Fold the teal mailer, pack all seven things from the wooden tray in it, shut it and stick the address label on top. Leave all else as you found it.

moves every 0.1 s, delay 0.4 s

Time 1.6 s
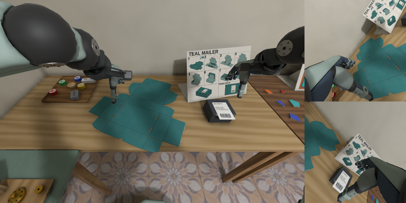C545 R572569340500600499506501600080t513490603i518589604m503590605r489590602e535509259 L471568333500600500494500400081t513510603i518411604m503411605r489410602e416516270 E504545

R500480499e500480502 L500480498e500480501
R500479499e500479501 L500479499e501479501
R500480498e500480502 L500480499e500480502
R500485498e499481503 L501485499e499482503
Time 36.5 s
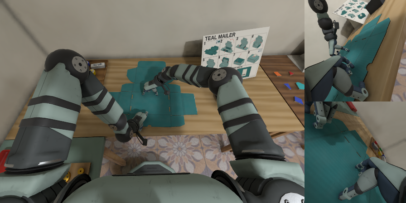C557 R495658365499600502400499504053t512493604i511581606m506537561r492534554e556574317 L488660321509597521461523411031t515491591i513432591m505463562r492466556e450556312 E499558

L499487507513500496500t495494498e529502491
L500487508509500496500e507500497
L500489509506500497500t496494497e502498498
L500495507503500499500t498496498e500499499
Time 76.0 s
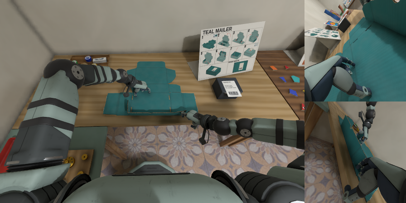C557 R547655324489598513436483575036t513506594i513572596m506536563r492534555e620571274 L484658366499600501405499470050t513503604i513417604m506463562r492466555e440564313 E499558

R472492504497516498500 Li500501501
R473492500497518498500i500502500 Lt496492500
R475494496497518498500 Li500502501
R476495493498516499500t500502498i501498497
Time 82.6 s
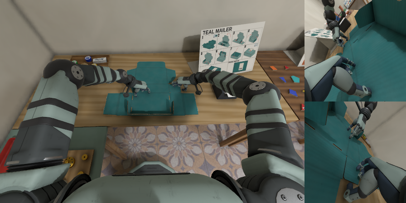C557 R540661378484599507409483537028t513511591i513567591m506536562r492534555e584581309 L484658366500600501405500470049t514503604i513419605m506463562r492466555e440564313 E499558

hold
R495500500 Li500509500
R493497500499499501500t502502499
R493493500500499504500
R493489500502500507500
R493487499504500511500 Li500508501
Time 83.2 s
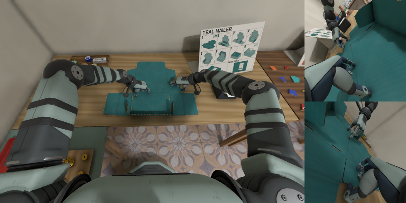C557 R539661378485599507409483537029t512510591i513567591m506536562r492534555e584581309 L484658366500600501405500470049t514503604i513419605m506463562r492466555e440564313 E499558

R492486499506500515500t503504498
R491487499507499517500 Li500508502
R489487499507499517500
R486486498506500517500t504504498
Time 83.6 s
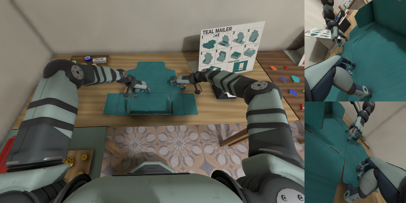C557 R538657378476597510410474536030t512509591i513567591m506536562r492534555e587581307 L484658366499600501405500470050t514503604i512420604m506463562r492466555e440564313 E499558

R483486498506499517500
R477487498505499515500t504503499
R470488498504500512500 L498515497i501506501
R464494499502500508500e495511500
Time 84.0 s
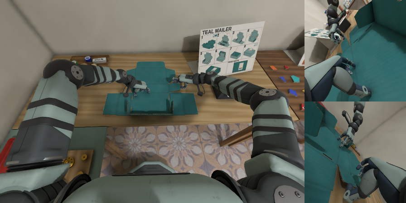C557 R537651378457588519418453533029t512510590i513567591m506536562r492534555e592587303 L484658366500600501405500470048t514502604i512421605m506463562r492466555e439564313 E499558

R463502500499500502500t503496501
R467507500497500495500t501494501
R474505502495500488500t500496501 Li501507501
R478510502494500484500t499496500
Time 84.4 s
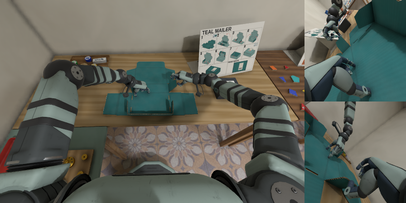C557 R527642378440576525429435528022t515517589i513567591m506536562r492534555e593590302 L484658366500600501405500470048t514502604i512420605m506463562r492466555e440564313 E499558

R480514502494500484500t498497500
R481518502493500484500
R482522502493500483500t498499500
R485527502494500485500
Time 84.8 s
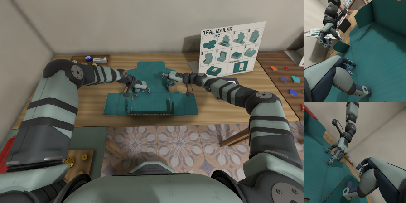C557 R517645377450584520422446531028t516512590i513567591m506536562r492534555e587585307 L485658366500600501405500470048t514501604i513419605m506463562r492466555e440564313 E499558

R488528501496500487500
R494519501497500492500 Li500506500
R499506500t500501500
R505493500499500498500 Li501506500
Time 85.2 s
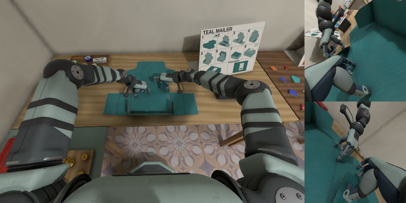C557 R509654377472595511411470535029t513510591i513567591m506536562r492534555e575582312 L485658366500600501405500470048t514501604i513419605m506463562r492466555e440564313 E499558

R511479500499500498500
R520473501499500498500 Li501506501
R527476500498500498500t500498500i499502500 Lt499490502i501504503
R531480500498500498500t501495503i499506504e520486494 L499513496t498492502
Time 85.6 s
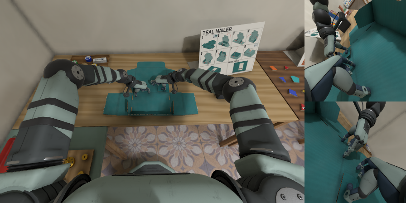C557 R509657377483598507409481536028t512511591i513567591m506536562r492534555e571580314 L485658366499600501405500470048t514502604i513420604m506463562r492466555e440564313 E499558

R530483497498500497500t500492508i500506507 L499507496i500503502e494506500
R522480488498498495500t500490511i500510511 L500489496i501502501
R513474478498497494500t500492509i500506509 L501466496t497493501i501501500
R508470471498496493500 L502446497501499499500t499503500i500498499
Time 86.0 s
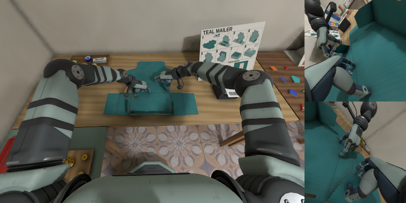C557 R518648377486599506408484536030t513510591i513569591m506536562r492534555e579571312 L485658366500600501405500470048t514501604i513420606m506463562r492466555e440564313 E499558

R505471470498496493500i500501502 L500444494t500506498i499496499
R495481477498497495500 L489455489501501497500t501503494i499499497
R482494487498499497500 L475469486501503494500t501496489i500505493
R468506495499499498500 L461482482501505491500t501492487i500508489
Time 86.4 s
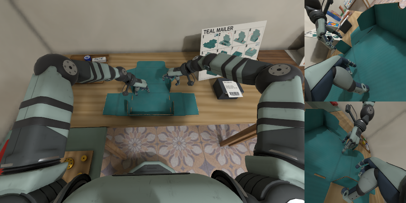C558 R527636367494600502406494533047t513498603i512580604m506536562r492534555e587558304 L485645363500600500405500469041t511496606i513421606m506463562r492466555e438551307 E499558

R462513499 L452492479502506490500t500494491i500508488
R468520499 L449502481502505491500i500503494
R479525498500500500500 L451510486502504494500t500498498i500503496
R490531498 L453519492i500499501
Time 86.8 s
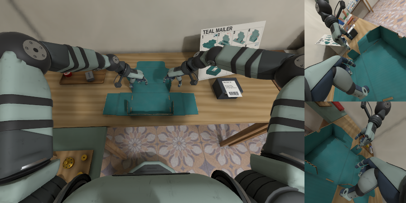C558 R521632362500600500405500531047t513498603i512581605m506536562r492534555e583553306 L475630359508600502404508473037t513494596i513426599m506463562r492466555e426541302 E499558

R497535499 L453524498t500500499i500500499
R499536500 L453527500t500499500i500501499
R498535499 L456528500t499500500
R499531498e494526504 L464537499t500499500i500502500
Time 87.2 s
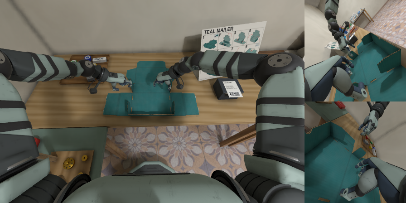C558 R511641362500600500405500530047t513498603i512581605m506536562r492534555e577560310 L457633353517598504404518479031t513490591i513431592m506463562r492466555e412545297 E499558

R500524498 L476542498i500501500
R503516498 L488528498
Rt499501501i500502500 L497510501
hold
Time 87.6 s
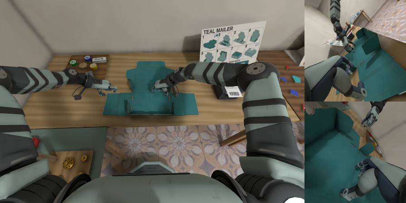C558 R510658362500600500405500530047t513498603i512580605m506536562r492534555e574570312 L435648353517598504404517479030t513489591i513432592m506463562r492466555e404559297 E499558

Ri501503500 L502501502
Rt499502501
hold
Rt498503501i500505499 L501502501500500497500
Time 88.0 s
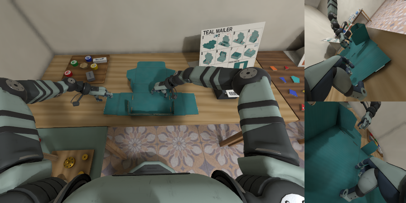C557 R509658364499600501405499530048t513496603i512578605m506536562r492534555e573571314 L432655354517598504404518479029t513489591i513432592m506463562r492466555e403567299 E499558

L502506502501500492500
Ri500506499 L502509501502499490500
Rt498503500 L502510501502499491500
Ri500506499 L505508501502500493500
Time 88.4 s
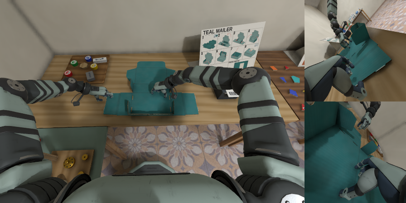C557 R509658364499600501405499530048t514497604i513578605m506536562r492534555e572571314 L432656354519598504404519479029t513489591i513432592m506463562r492466555e403569299 E499558

Ri500507499 L509504500501500496500
Rt497503500 L512500501t499500500
Rt497504500i500507499 L513501501500500499500
Ri500502500 L511500500
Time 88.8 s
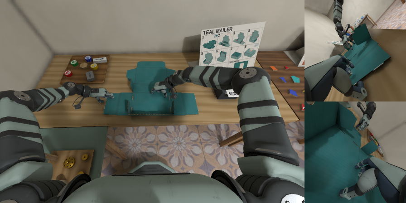C557 R509658364499600501405499530048t514497604i513579605m506536562r492534555e573571314 L434660354532595507408532480029t513489591i513432592m506463562r492466555e401580296 E499558

Ri500499500 L509501500
Ri500498500 Lt501498499
Ri500498500 Lt502498499
Rt497505501i500497501
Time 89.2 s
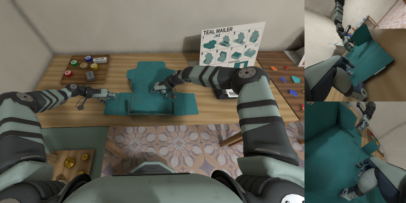C557 R510658364501600501405500531051t513496604i512585604m506536562r492534555e573571314 L438659354533594508408534479031t511491591i513432592m506463562r492466555e402579297 E499558

Rt497506500i500496501 L507499501500500498500t502497499
Ri501495501 L507495500501500496500
L508491500501501494500
Rt497507500i501495501 L508489500501501492500t502496499
Ri501494501 L508487500502500490500
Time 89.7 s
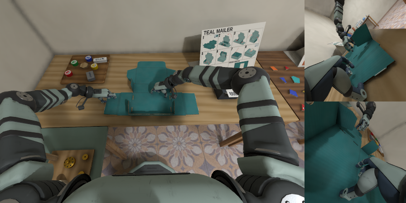C557 R510658364500600501405500530052t513496604i512584604m506536562r492534555e573571314 L438659354533594508408534479031t512491591i513432592m506463562r492466555e402579297 E499558

Rt497508500i501493502 L509485500503500488500t502495499
L512484500503501487500
Rt497508500i501492502 L514485500502501488500
Rt497508500i501491502 L514489500501500491500t501496499
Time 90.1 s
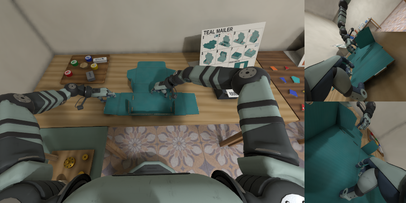C557 R510658364501600501405500531051t513496604i512584604m506536562r492534555e573571314 L438655354543590510412544480031t513491591i513432592m506463562r492466555e399581294 E499558

Ri501490502 L512496500
L508500501500500498500t501498499
Rt498508499i501489501 Lt500498499
R504516497t498507499i501488501 Lt500499500
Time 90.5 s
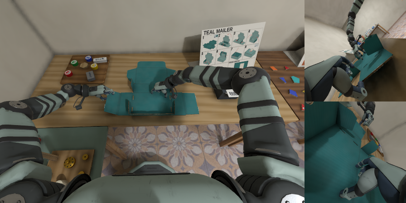C557 R510658364501600501405500531051t513497604i512584604m506536562r492534555e573571314 L441648354555582513420557482028t514488590i513432592m506463562r492466555e397585292 E499558

L502499500t499500500
Rt498507500i501487502 L513492500500500502500t499501500
L524483500499500503500e499466507
Ri501486502 L529475500498500504500t500501500e502460505
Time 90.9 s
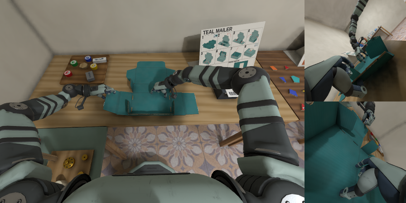C557 R509658364501600501405500531050t513497604i513584604m506536562r492534555e572571314 L443647354557581513421559482025t514485589i513432592m506463562r492466555e397586292 E499558

Rt498509500 L528473500498500505500t500501500
Ri500486502 L531475500498500508500t500502501
Rt498510501 L535479500497500511500
L538484501497500512500t500502500
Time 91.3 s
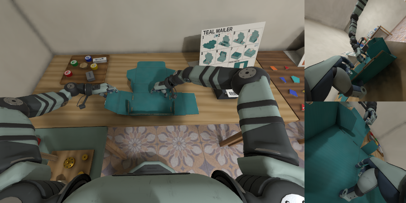C557 R509658364500600501405500530051t513495603i513583604m506536562r492534555e572571314 L449643354555582513420557482026t513486590i513432592m506463562r492466555e397574293 E499558

Rt499511501i501486502 L540490501497500511500
L541496501498500510500
Rt499512501i501486502 L541501501498500509500t502500500
Rt499513501i501486501 L541506501498500507500r500501500
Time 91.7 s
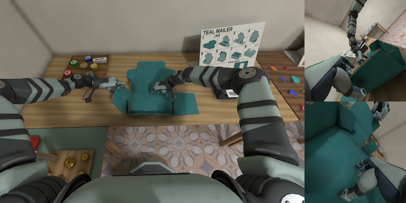C557 R509658364500600501405499530051t513495603i512582605m506536562r492534555e572571314 L464631354542590510412543480029t512489591i513432592m506463562r492466555e404556297 E499558

L539509501498500504500t503499500
Ri501485501 L526509501t504497499
Rt499514501 L510506501499499500500t504495499r500502499
L489500501500499498500t503495498r500502498
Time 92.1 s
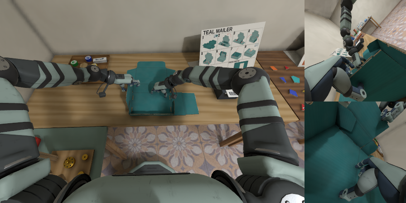C557 R509658364499600501405499530051t513495604i512582605m506536562r492534555e572572314 L478630354530595508407530479032t511492591i513432592m506463562r492465556e417547303 E499558

Ri501485501 L472492501500499497500r500500499
L463489501500499497500t500499500
L460488501500500497500t499501500
L457486501t498501500m499501501
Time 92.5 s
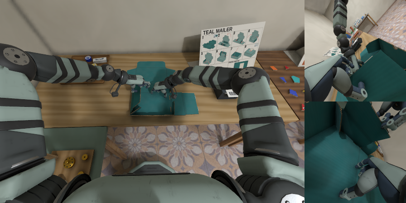C557 R509658364499600501405499530050t513496604i512581605m506536562r492534555e572571314 L486632354526596506406527479030t514489591i513432592m506463562r492467556e420547304 E499558

R505514497t499512502i502487502 L458484501500500500500t499502501i500499500
R506498497i501488503 L485490507499498505500t500505503i500496503e497491494
R507478497t498512502i501489503 L520498515497496511500t500509507i500494506e524489510
R507457500t499501501 L543503519495495515500t499510510i500490510m501499500
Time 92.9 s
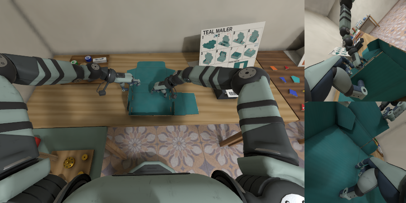C557 R509658364499600501405499530050t513496604i512581605m506536562r492534555e572571314 L470627354530595507407531479028t514488590i513432592m505463562r492466555e410546297 E499558

R507446499500499500500t500492499i500508499 L551504517496495516500t500510510i500489510
R509453501501496500500t501490499i500512498 L545507513497496514500t501510507i500489506
R512467506503494500500i499511498 L534512510498496511500t502509502i500492501
R518485514505489500500 L520519507499497506500t499505500
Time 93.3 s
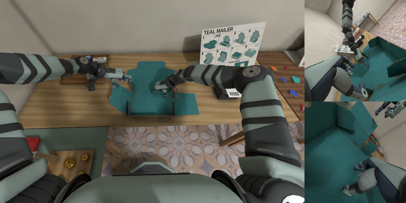C558 R511649362500600500405500530035t512506606i513570608m506536562r492534555e576564310 L471625358517599504405517473041t513497598i513424599m505464563r492466555e418540297 E499558

R525501519506485500500 L509523502t498504499
R529509521507483499500 L503526500500500500500t499502499
R528509520508484499500 L502524499i500499500
R518505511505490500500 L502516498
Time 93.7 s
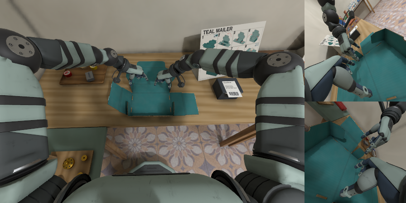C558 R516634366500600505402499520050t513496605i513582606m506536562r492534555e578555309 L485630364500600500405500467058t514508604i512412604m506463563r492466555e435542305 E499558

R507501502502496500500
hold
hold
R499500499
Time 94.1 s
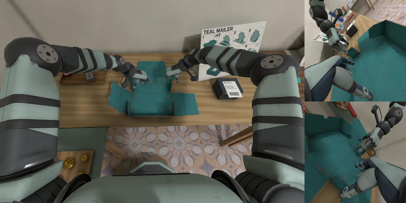C558 R527638374499599513400499500051t513496605i512583606m506536562r492534555e577559309 L486639363500600500405500467061t513510603i512411604m506463563r492466555e437548307 E499558

hold
L499500498
L498499497
hold
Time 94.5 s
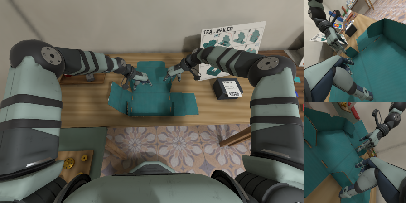C558 R528638374498599514400498498051t513496605i512583606m506536562r492534555e576560310 L487640364500600500405500468061t513510603i512411604m506463563r492466555e437548307 E499558

hold
hold
hold
Ri501501500m500500502
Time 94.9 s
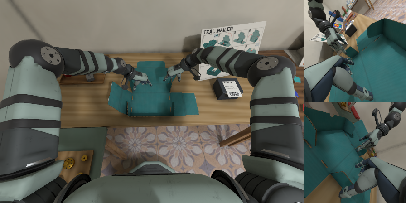C558 R528638374498599514400498498051t513496605i512583606m506536562r492534555e576560310 L486640363500600500405500467061t513510603i512411604m506463563r492466555e436548307 E499558

Rt500498500i502502500m499501512r500499505
Rt500496499i503504499m498512529r499503525
Rt500495499i504505499m498538539r498528544
Rt500496499m499545529r496552539
Rt500497499m500538512r499551519
Rm500521501r500526503
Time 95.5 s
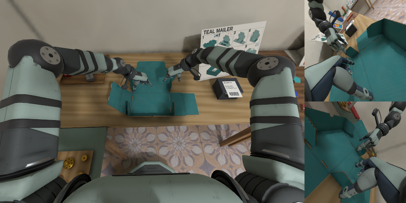C558 R528638374498599514400498498058t513493604i515585605m504542585r492533573e576560310 L486640363500600500405500468061t513510603i512411604m506463563r492466555e436548307 E499558

Rr501512498
Rm500504500r500506499
Rm500502500
hold
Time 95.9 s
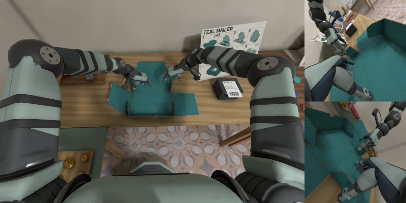C558 R528638374498599514400498498080t513490603i517588604m503587606r489585603e576560310 L486640363500600500405500468061t513510603i512411604m506463563r492466555e437548307 E499558

hold
R500500499500501500500t500505501i500499500m500499499r500499500 L504510497499498501500
R501501499t500509501i500496501m500496500r500495500 L509519494497494503500
Rt500511501i500493501m500492500r500492500 L510514487495490505500
R501500498t500511500i501492499m500490500r500490500 L509502482495487506500
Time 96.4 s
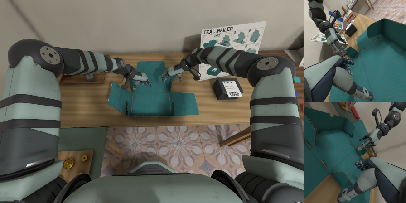C558 R528638374498599514400498498080t513489603i517589604m503590605r489590602e576560310 L486640363500600500405500468061t513510603i512411604m506463563r492466555e437548307 E499558

Rt500511500i501494499m500489500r500490500 L508497480495485506500
Rt500511500m500489500r500490500 L507497478494485506500
Rt500511500i500496499m500489500r500490500 L506498479494485506500
Rt500506500i500493500m500489500r500489500 L506498481494485507500
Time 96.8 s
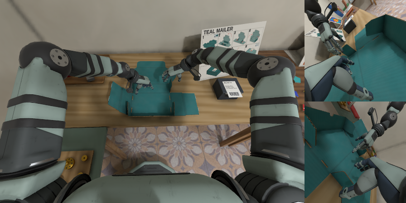C558 R528639374498599514400498499066t513501604i517579607m503582605r489582602e577560309 L490645358494600494411492455061t513510603i512411604m506463563r492466555e441547307 E499558

Rt500504500i500490500m500489500r500489500 L507498481494485507500
Rt500503500i500489500m500495500r500495500 L507498480494485507500e513494496
Rt500503500i500495500m500496500r500496500 L507498479494485506500
Rt500503500i500496500 L506497480494485506500
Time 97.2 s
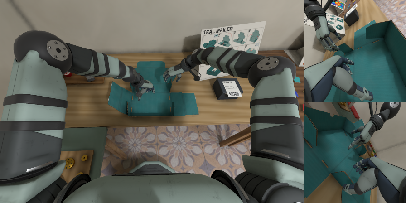C558 R528639374498599514400498499043t513513604i518572605m503568605r489569602e577560310 L493644349488598482425479437061t513510603i512411604m506463563r492466555e448541305 E499558

Rt500505499i500497499m500497499 L506497480494485507500
Rt499500500i500498500m500499500 L506498480494485507500
Rt499500500m500501500 L506499480494485506500
Rt500499500 L506502481494485506500
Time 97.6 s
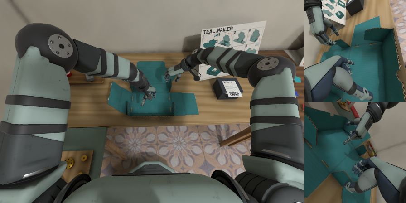C558 R528638374498599514400498499033t513516604i518563605m503561605r489562602e577560310 L496643342485595472442468425061t513510603i512411604m506463563r492466555e453537303 E499558

L506513484496484504500
L504524489498484501500
L502528493499489500500
L500524497
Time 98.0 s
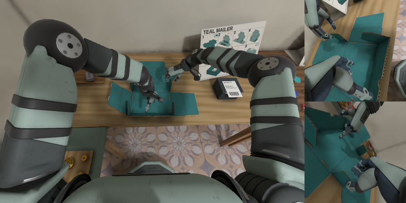C558 R528638374498599514400498499030t512518604i518561605m503561605r489561602e576560310 L499643332484589458467455417061t513510603i512411604m506463563r492466555e460536301 E499558

R499499499 L499514499501506500500
L496509498499514501500
L496508499497517501500i503496499
L496508499497518501500i504495498
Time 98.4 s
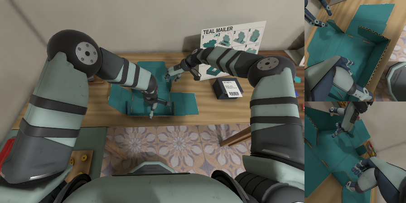C558 R528638374498599514400498499030t512518604i518561605m503561605r489561602e576560310 L501653330491589455481454413060t513510603i512414605m506463563r492466555e463543304 E499558

L496508498497519501500i505493498
L495508497496520501500t496500501i506491498
L495508497496520501500i506489498
L493508497497520500500i507488497
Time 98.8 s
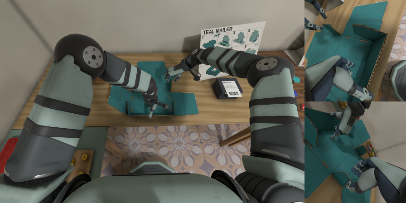C558 R528638375498599514400498499030t512518604i518561605m503561605r489561602e576561311 L500653332482590460466456417059t515511603i509416605m506463563r492466555e464543305 E499558

L492508498497521500500t487498500i508488496
L491508499497521500500t484498500i509488496
L491508499497521500500t482498500i510488496
L492508499497519500500t479499499i510488496
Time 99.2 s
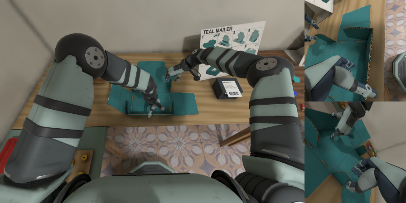C558 R528638375498599514400498499030t512518604i518561605m503561605r489561602e576560311 L499653332470589466444455430060t525512603i509416605m506463563r492466555e464543304 E499558

L493509498498513500500t478499499i510488496
Lt481498498
L492509497497504500500t483497498
Lt487496498i507490495
